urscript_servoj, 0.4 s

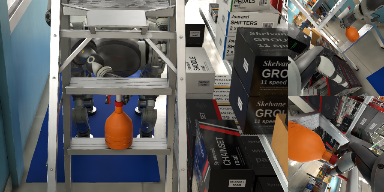R joints 54 10 -42 73 -32 -2 -29, 741 20 540, 94 -6 -34, 6 100 1, 48, tips 14 3 106, 17 64 105, 3 63 104, -11 63 102, -23 64 92. L joints 6 22 -10 139 -4 -64 25, 470 188 604, 0 0 -100, -100 0 0, 81, tips 13 10 103, 18 -89 104, 3 -89 105, -11 -90 102, -24 -88 86. Torso joints 71. Camera 2254 34 1327, -89 5 -45, 4 100 3
servoj([0.9496, 0.1774, -0.7322, 1.2790, -0.5587, -0.0371, -0.5107]) # right
rq_move(102) # right
set_thumb([0.014, 0.003, 0.106]) # right
set_index([0.017, 0.064, 0.105]) # right
set_middle([0.003, 0.063, 0.104]) # right
set_ring([-0.011, 0.063, 0.102]) # right
set_little([-0.023, 0.064, 0.092]) # right
servoj([0.1064, 0.3767, -0.1665, 2.4183, -0.0649, -1.1105, 0.4351]) # left
rq_move(0) # left
set_thumb([0.013, 0.010, 0.103]) # left
set_index([0.018, -0.089, 0.104]) # left
set_middle([0.003, -0.089, 0.105]) # left
set_ring([-0.011, -0.090, 0.102]) # left
set_little([-0.024, -0.088, 0.086]) # left
set_torso([0.071])

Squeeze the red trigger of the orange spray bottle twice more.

servoj([0.9492, 0.1944, -0.7362, 1.2894, -0.5518, -0.0364, -0.5051]) # right
rq_move(27) # right
set_thumb([0.012, -0.008, 0.104]) # right
set_index([0.017, 0.082, 0.105]) # right
set_middle([0.003, 0.084, 0.104]) # right
set_ring([-0.011, 0.079, 0.102]) # right
set_little([-0.023, 0.080, 0.090]) # right
